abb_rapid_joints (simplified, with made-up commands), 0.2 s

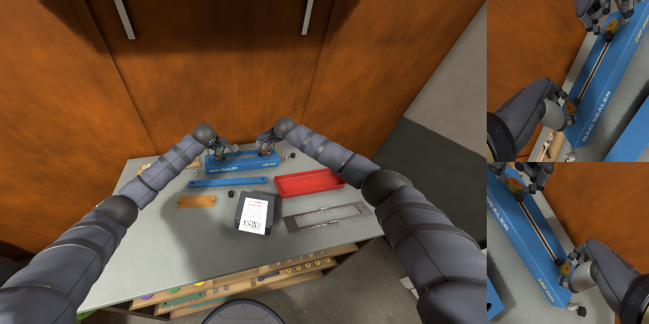R joints 71 23 -70 70 52 -58 11, 714 -98 70, 14 -14 -98, 84 54 4, 17, tips 17 25 124, 16 70 126, 6 44 66, -9 40 58, -22 40 53. L joints 57 20 -50 82 28 -76 21, 680 106 72, 11 17 -98, -94 33 -5, 15, tips 14 -26 124, 15 -68 125, 6 -43 65, -10 -40 58, -22 -41 52. Torso joints 630. Base. Head 0 43. Camera 133 -1 547, 73 0 -68, 0 -100 0
T_ROB_R: MoveAbsJ [71.3,22.9,-69.8,69.7,51.6,-58.5,11.0], v10, fine, tool0;
T_ROB_R: g_MoveTo 16.6;
T_ROB_R: Set_thumb [16.8,25.1,124.3];
T_ROB_R: Set_index [16.1,69.7,125.8];
T_ROB_R: Set_middle [6.5,43.5,65.8];
T_ROB_R: Set_ring [-9.3,39.5,58.3];
T_ROB_R: Set_little [-21.6,39.8,52.9];
T_ROB_L: MoveAbsJ [57.4,19.6,-50.4,81.9,28.1,-76.2,21.5], v10, fine, tool0;
T_ROB_L: g_MoveTo 14.8;
T_ROB_L: Set_thumb [14.5,-25.7,123.9];
T_ROB_L: Set_index [15.3,-67.8,124.9];
T_ROB_L: Set_middle [6.4,-43.3,65.0];
T_ROB_L: Set_ring [-9.7,-39.8,58.1];
T_ROB_L: Set_little [-21.8,-40.6,52.5];
Set_torso [630.0];
Set_base [0.0,0.0,0.0];
Set_head [0.0,43.0];

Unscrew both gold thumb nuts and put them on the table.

T_ROB_R: MoveAbsJ [71.5,17.5,-70.1,68.7,35.8,-71.1,38.2], v150, fine, tool0;
T_ROB_R: g_MoveTo 17.1;
T_ROB_R: Set_thumb [15.8,24.2,124.3];
T_ROB_R: Set_index [15.1,69.7,125.8];
T_ROB_R: Set_middle [6.5,43.5,71.8];
T_ROB_R: Set_ring [-9.3,39.5,63.3];
T_ROB_R: Set_little [-20.6,37.8,55.9];
T_ROB_L: MoveAbsJ [58.3,23.9,-49.3,79.4,47.7,-66.7,-6.1], v100, fine, tool0;
T_ROB_L: g_MoveTo 15.0;
T_ROB_L: Set_thumb [14.6,-25.5,123.9];
T_ROB_L: Set_index [15.2,-68.1,124.8];
T_ROB_L: Set_middle [6.4,-43.3,69.0];
T_ROB_L: Set_ring [-9.7,-39.7,60.1];
T_ROB_L: Set_little [-21.8,-40.6,54.5];
Set_base [0.1,0.0,0.0];
Set_head [0.1,43.0];
